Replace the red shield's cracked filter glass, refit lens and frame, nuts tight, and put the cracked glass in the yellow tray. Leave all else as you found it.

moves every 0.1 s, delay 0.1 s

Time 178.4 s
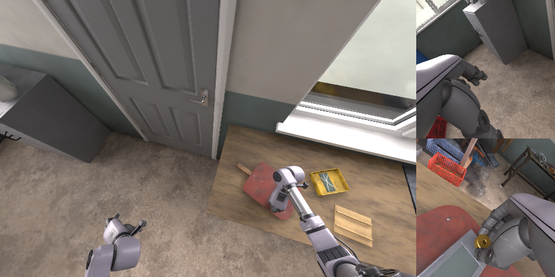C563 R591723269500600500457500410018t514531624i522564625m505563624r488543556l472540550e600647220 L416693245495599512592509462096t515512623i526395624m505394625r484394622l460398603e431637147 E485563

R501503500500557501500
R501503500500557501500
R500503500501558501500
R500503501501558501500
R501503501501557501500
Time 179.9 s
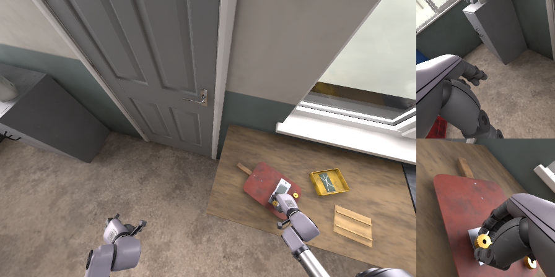C563 R591723269499600499501501600017t515531624i522564625m505563624r488543556l472540550e603632177 L416693245495599512592509462096t515512623i526395624m505394625r484394622l460398603e431637147 E485563

R500503500500548499500
R500503500500553499500
R500503499500556499500
R500503499500557499500t503522492m500493498
R501503499499557499500
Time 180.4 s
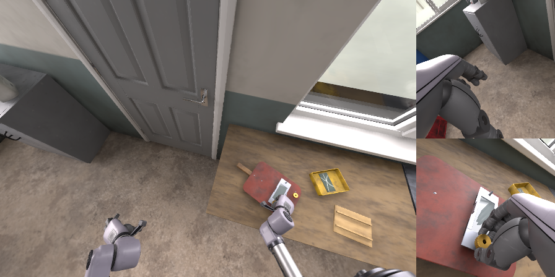C563 R591723269499600501581501559017t514531624i522564625m505563624r488543556l472540550e583641179 L416693245495599512592509462096t515512623i526395624m505394625r484394622l460398603e431637147 E485563

R501503499499557500500
R501502499498558500500
R500502499498557500500
R500501499498558499500
R500501498498558500500
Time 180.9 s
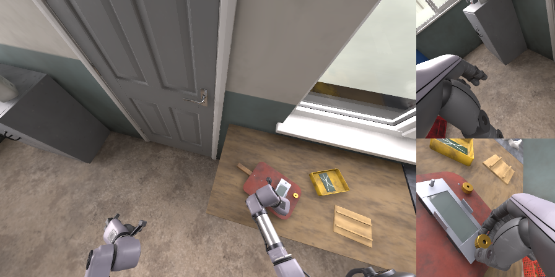C563 R591723269499600502592501460017t514531624i522564625m505563624r488543556l472540550e572651198 L416693245495599512592509462096t515512623i526395624m505394625r484394622l460398603e431637147 E485563

R500500498498544500500
R500500498498522500500
hold
hold
hold
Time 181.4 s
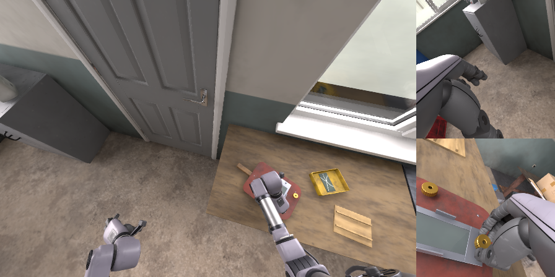C563 R591723269500600500561500420018t514531624i522564625m505563624r488543556l472540550e576653212 L416693245495599512592509462096t515512623i526395624m505394625r484394622l460398603e430637147 E485563

R500500499500501500500t503519494i499490497m500493498
Rt501508498i500496499m500497499
Rt500499500i500501500m500500499
Rm500501500
Ri500501500m500501500
R500500500500497500500t500500499i500501500m500501500
R500500500500478500500t500499500i500502500m500503500
R500500500500456500500t500494500i501506500m500507500r500499502l500499502
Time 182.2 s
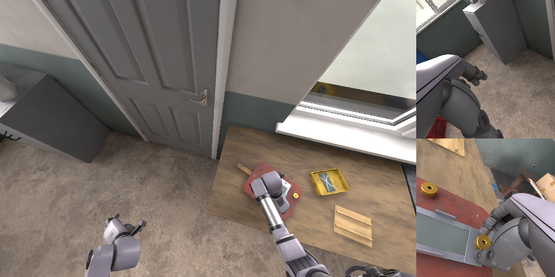C563 R591723269500600500561500421022t514528624i522566625m505564625r488543556l472540550e576653212 L416693245495599512592509462096t515512623i526395624m505394625r484394622l460398603e431637147 E485563

R499500499500446500500t501489500i501509500m500511501r500498506l501498505
R499499499501443500500m500508501r500497507l501498506
R500499500501443500500t501495500r500498507l500498505
R500500500501443499500i500501500l500499504
R500500500501442500500r500500503
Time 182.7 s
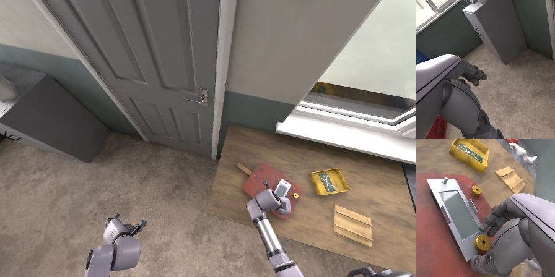C563 R591723269499600499600501500042t515518624i523575625m505575625r489540563l473538556e573649192 L416693245495599512592509462096t515512623i526395624m505394625r484394622l460398603e431637147 E485563

R499499500501443500500l500500502
R500499500502442500500
R500499500502444501500
R500499500501446501500
R500499501501448501500
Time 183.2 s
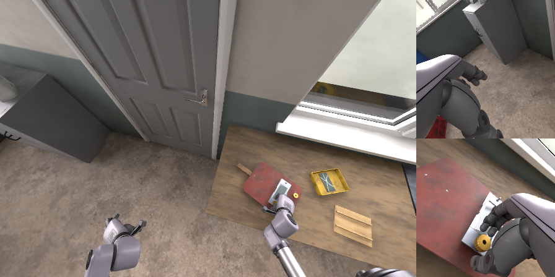C563 R591723269501600499551501586042t515518624i523575625m505575625r489540566l473537559e588638176 L416693245495599512592509462096t515512623i526395624m505394625r484394622l460398603e430637147 E485563

R500499501501453501500
R501499501501457501500
R501499501500459501500
R500499501500460501500
R500499501500460501500
